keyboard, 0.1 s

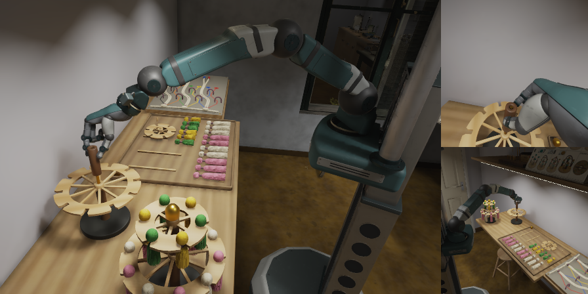R -300 416 635, -16 86 -48, -95 0 31, 9, tips 15 30 124, 15 64 126, 7 45 63. Base. Camera 658, 3 51 86, 100 -6 0

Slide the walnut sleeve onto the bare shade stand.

> f7 x9
